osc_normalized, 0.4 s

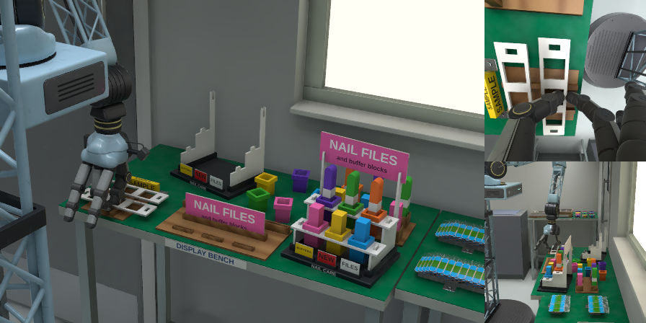R 406 103 808, -2 0 -100, -100 -8 2, 0, tips 0 -13 175, 30 111 168, 0 10 177, -30 111 168. Camera -756 -957 1605, 78 48 -41, 53 -85 2

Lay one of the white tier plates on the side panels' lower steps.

[0.021, -0.008, 0.093, 0.000, 0.000, 0.000, 1.00, 0.000, 0.000, 0.000, 0.000, -0.049, 0.028, 0.000, 0.000, 0.000, 0.000, -0.055, 0.028]
